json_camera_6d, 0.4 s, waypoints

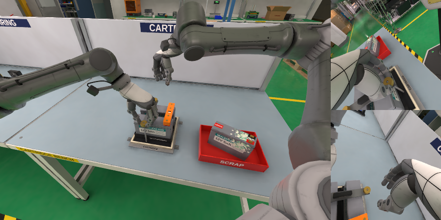R -10 -123 559, 0 77 63, -61 -50 61, 36, tips 14 25 134, 25 77 135, 6 77 135, -12 77 132. L -82 44 511, 0 77 63, -97 -14 17, 17, tips 16 -35 134, 25 -69 135, 6 -67 135, -12 -64 131. Base. Head -24 39. Camera 484, 0 -77 -63
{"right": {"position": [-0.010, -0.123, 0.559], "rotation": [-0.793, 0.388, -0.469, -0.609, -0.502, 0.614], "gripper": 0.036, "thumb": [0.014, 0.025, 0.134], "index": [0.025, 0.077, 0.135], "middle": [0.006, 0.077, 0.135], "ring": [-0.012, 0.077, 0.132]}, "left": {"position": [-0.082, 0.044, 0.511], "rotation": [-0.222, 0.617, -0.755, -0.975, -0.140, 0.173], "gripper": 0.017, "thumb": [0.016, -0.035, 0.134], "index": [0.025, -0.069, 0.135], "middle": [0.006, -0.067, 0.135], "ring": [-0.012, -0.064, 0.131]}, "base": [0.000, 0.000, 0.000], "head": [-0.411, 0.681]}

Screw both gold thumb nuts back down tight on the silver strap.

{"right": {"position": [-0.010, -0.123, 0.558], "rotation": [-0.793, 0.388, -0.469, -0.609, -0.502, 0.614], "gripper": 0.036, "thumb": [0.015, 0.026, 0.133], "index": [0.025, 0.076, 0.135], "middle": [0.006, 0.077, 0.135], "ring": [-0.012, 0.077, 0.132]}, "left": {"position": [-0.082, 0.045, 0.509], "rotation": [-0.225, 0.618, -0.753, -0.974, -0.141, 0.175], "gripper": 0.023, "thumb": [0.016, -0.031, 0.134], "index": [0.025, -0.073, 0.135], "middle": [0.006, -0.071, 0.135], "ring": [-0.012, -0.069, 0.131]}, "base": [0.000, 0.000, 0.001], "head": [-0.409, 0.681]}
